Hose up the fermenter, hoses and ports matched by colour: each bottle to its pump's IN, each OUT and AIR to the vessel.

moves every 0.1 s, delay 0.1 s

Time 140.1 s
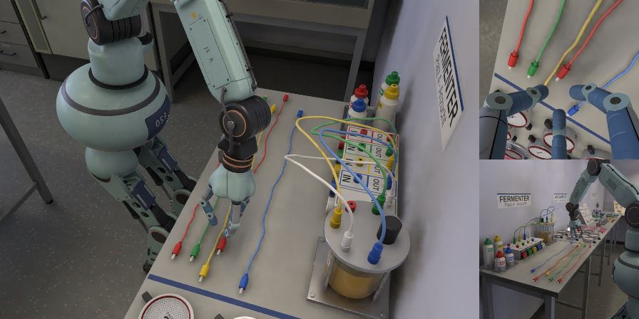C544 R492669373481596479596513475031t500476647i520512647m480512647e466548438

R500512501
R500505500500500500500
R500501500
hold
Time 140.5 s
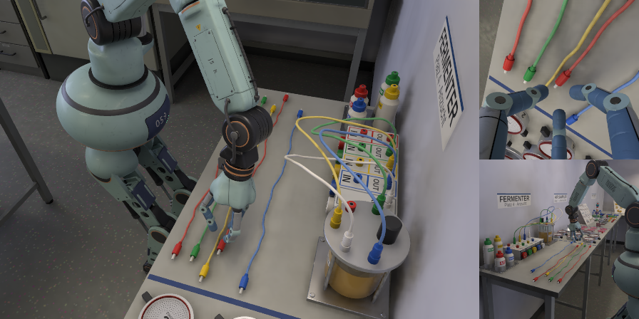C544 R492673373480596479596515476031t500476647i520512647m480512647e468552435

hold
R500504500
R501510500
R501516500
R501519500
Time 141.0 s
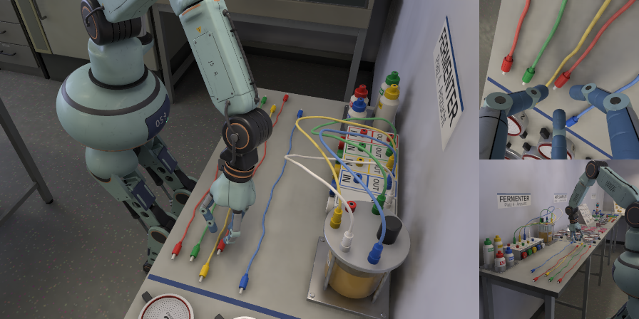C544 R492675373480596479596515476031t500476647i520512647m480512647e469553435

R500519500
R500514500
R500508501
R500503500
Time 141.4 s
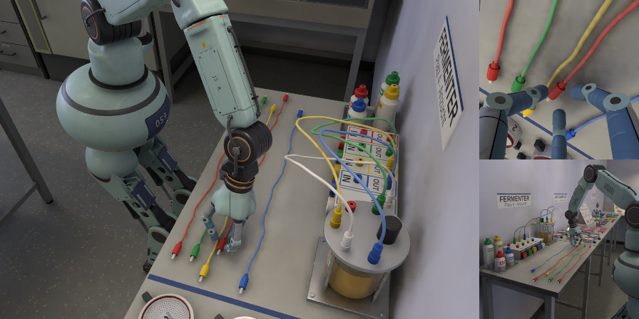C544 R492683373480596479596515476031t500476647i520512647m480512647e471558432

R500501500
hold
Rt500503500i498499500m502499500
R500505500t500505500i496497500m504497500
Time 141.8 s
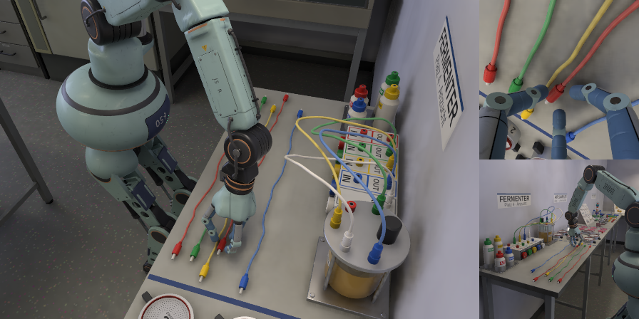C544 R492684373480596479596515476031t500476647i520512647m480512647e471559432

R500512500t500505500m504497500
R500515500t500505500i496497500m505497500
R499515500i498499502m505497500
R499515500t500501500m505497500
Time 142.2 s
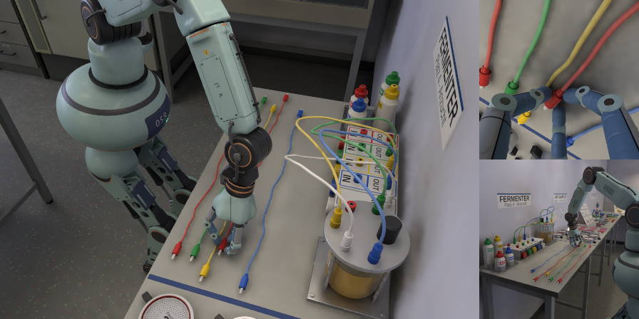C544 R493686373480596479596515476018t500481647i512507644m484509647e472560431

Ri505503503m505497500
Rm505497499
Rt500499500i504502502m502499499
Rt500506498i497498499m509495495
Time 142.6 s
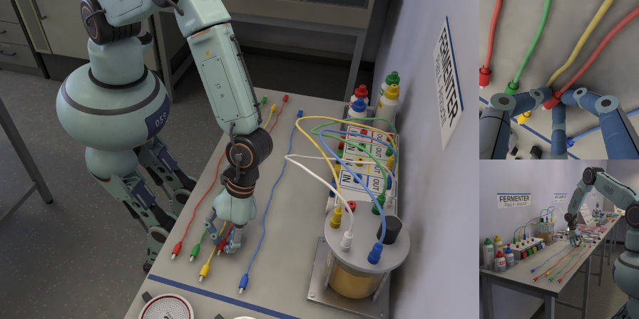C544 R493686373479595479596515476013t500481646i510506644m488506647e472561431

Rt500511496i490494495m515492491
Rt500515494i486492492m519490488
Rm515491490
hold
hold
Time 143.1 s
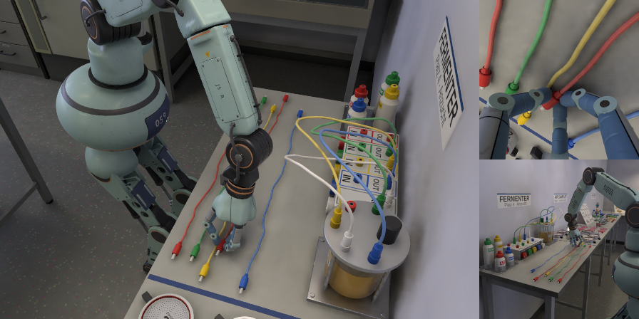C544 R492687373479595479596516476007t500482645i507505643m494505644e472561431

R500504500t500517492i484490489m516489487
R500494500t500526486i475484479m526484476
R500480500500501497500t500529483i472483474m528482472
R500466500499503497500t500526485i474484478m526483476
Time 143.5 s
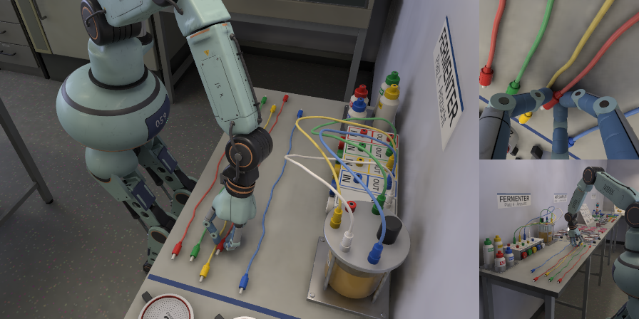C544 R492685373480596479596515476006t500483645i507505643m496505643e472560432

R499465502497507494500t500520489i481487485m519486483
R500468503495510490500t500519490m519486484
R501473504494512488500
R504475505494513487500
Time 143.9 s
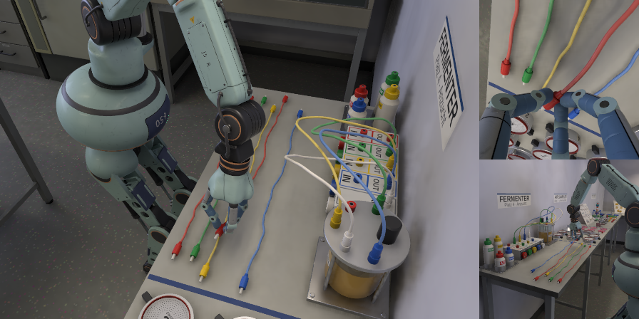C544 R493670374488596476594503465006t500483645i507506643m496506643e466549437

R506475506494513486500
R507476507495512486500
R508477507495512486500
R509477508495512486500
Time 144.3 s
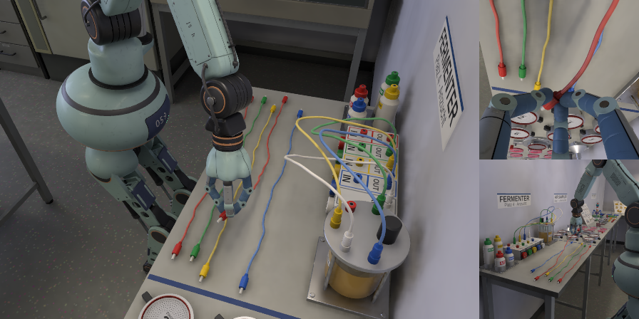C544 R496660377503595468584480449006t500483645i507506643m496506644e460539444

R510477509496511486500
R511477509497511485500
R512478508497511485500
R513478508497511484500
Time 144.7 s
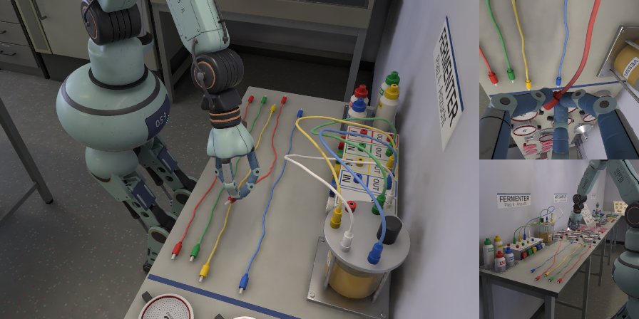C544 R500649380517590461567460437006t500483645i507506643m496506643e455531452

R513478509498510484500
R512478509498510484500
R513478508498510484500
R515479508499509483500
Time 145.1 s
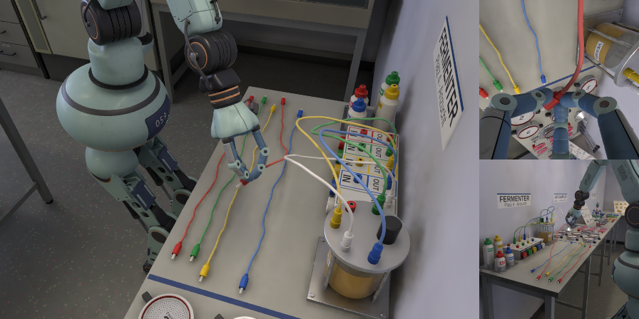C544 R506640383531583454545445430006t500483645i507505643m496506643e451526459

R515481508500509483500
R515482507500509483500
R516482506501508483500
R516483505502508483500
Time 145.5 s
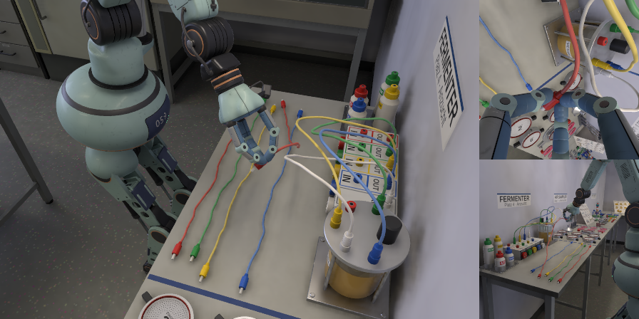C544 R513631386544574448520436426006t500483645i507505643m496506643e448523465

R516484504502508483500
R517485502502508483500
R517487501503507482500
R517489499503507482500
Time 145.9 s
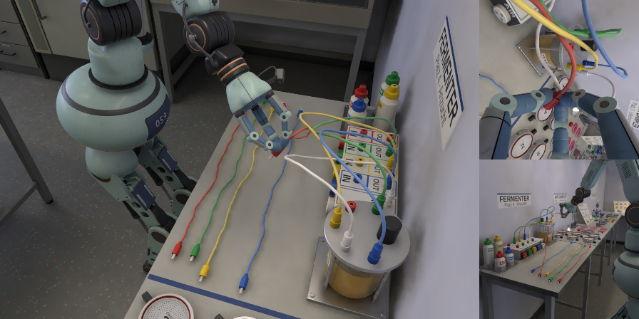C544 R520623387555563445494437423006t500483645i507505643m496506643e447521467

R518490497503507483500
R519492496504507483500
R519495494505507483500
R520496492505507482500
